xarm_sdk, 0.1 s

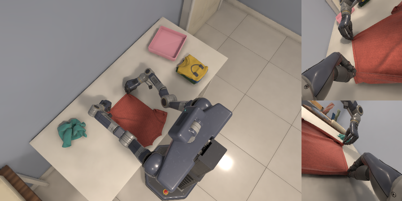R 641 -148 24, 18 43 -88, 34 82 47, 0, tips 13 39 126, 20 49 125, 3 49 126, -12 47 121, -28 49 109. L 643 68 50, -1 2 -100, -27 96 2, 0, tips 14 -41 124, 21 -48 125, 4 -50 126, -13 -47 122, -28 -49 109. Base. Camera -15 397 1747, 25 -32 -91, -76 -65 2
right.set_servo_cartesian([641.0, -147.9, 23.9, 152.2, -0.2, 157.5])
right.set_gripper_position(0)
right.move_thumb(12.9, 39.1, 126.2)
right.move_index(20.5, 49.5, 125.2)
right.move_middle(3.4, 49.4, 126.5)
right.move_ring(-12.2, 46.6, 121.3)
right.move_little(-27.9, 49.1, 109.1)
left.set_servo_cartesian([643.3, 67.6, 49.8, 178.9, -0.1, -164.6])
left.set_gripper_position(0)
left.move_thumb(13.6, -40.9, 124.3)
left.move_index(20.9, -47.6, 124.7)
left.move_middle(3.9, -50.2, 125.8)
left.move_ring(-12.7, -46.9, 121.8)
left.move_little(-27.7, -49.4, 109.5)
base.move(0.0, 0.0, 0.0)

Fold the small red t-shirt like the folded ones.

right.set_servo_cartesian([641.0, -148.0, 23.8, 152.2, -0.2, 157.5])
right.move_thumb(16.3, 61.1, 118.2)
right.move_index(19.6, 38.7, 120.8)
right.move_middle(4.0, 43.6, 123.1)
right.move_little(-27.5, 49.6, 109.1)
left.set_servo_cartesian([643.7, 52.8, 39.9, 173.9, -0.2, -165.6])
left.set_gripper_position(2)
left.move_thumb(16.7, -55.2, 119.3)
left.move_index(20.2, -39.9, 122.2)
left.move_middle(4.7, -45.0, 123.8)
left.move_ring(-12.7, -46.8, 121.8)
left.move_little(-27.6, -49.3, 109.5)
base.move(-0.1, 0.1, 0.0)
